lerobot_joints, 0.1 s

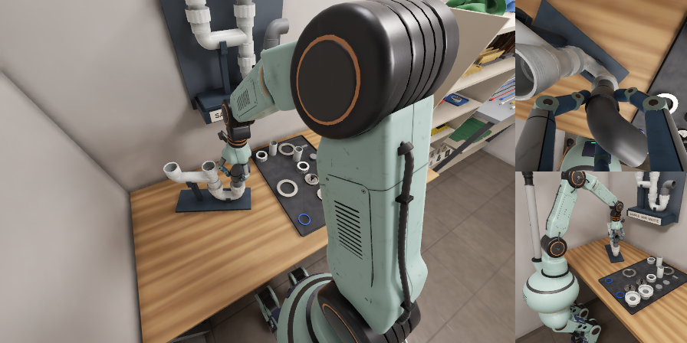R joints -3 15 107 9 47 104, 446 52 189, 3 12 -99, -29 -95 -12, 40, tips 0 -25 145, 25 15 146, -25 16 146. Torso joints 246. Base. Camera 42 175 708, 56 -30 -78, -47 -88 0
{"j1.pos": -2.8, "j2.pos": 14.6, "j3.pos": 107.3, "j4.pos": 8.5, "j5.pos": 47.2, "j6.pos": 104.3, "grip.pos": 28, "thumb_x.pos": 0.0, "thumb_y.pos": -25.4, "thumb_z.pos": 144.9, "index_x.pos": 24.7, "index_y.pos": 15.3, "index_z.pos": 145.5, "middle_x.pos": -25.2, "middle_y.pos": 15.7, "middle_z.pos": 145.6, "t1.pos": 246.0, "forward.pos": 0.0, "left.pos": 0.0, "turn_left.pos": 0.0}

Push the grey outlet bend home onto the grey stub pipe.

{"j1.pos": -3.2, "j2.pos": 15.7, "j3.pos": 107.4, "j4.pos": 8.1, "j5.pos": 46.0, "j6.pos": 105.2, "grip.pos": 18, "thumb_x.pos": 0.0, "thumb_y.pos": 4.3, "thumb_z.pos": 128.2, "index_x.pos": -15.7, "index_y.pos": -7.7, "index_z.pos": 115.6, "middle_x.pos": 16.8, "middle_y.pos": -6.5, "middle_z.pos": 114.7, "t1.pos": 246.0, "forward.pos": 0.1, "left.pos": 0.0, "turn_left.pos": 0.0}
